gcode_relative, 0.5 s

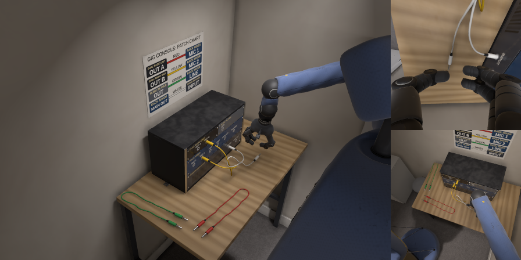R 714 -404 877, 23 -12 -96, 89 43 16, 24, tips 0 -24 159, 15 23 160, -15 22 160. Base. Camera -123 597 1861, 66 -48 -58, -59 -81 1

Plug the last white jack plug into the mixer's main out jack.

G91 G1 X-1.0 Y-17.4 Z-41.4 A0.6 B7.9 C-7.0 S24.2
